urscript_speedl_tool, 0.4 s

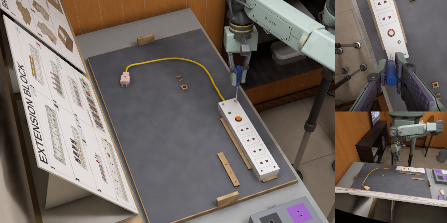R 178 971 953, 1 97 -23, -100 0 -4, 14. Base. Camera 1124, -2 76 65, 100 2 0

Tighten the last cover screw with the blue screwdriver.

speedl(in_tool([-0.001, -0.002, 0.005, -0.06, 0.01, 0.25]), a=5)
rq_move(244)
set_base([0.000, 0.000, 0.000])
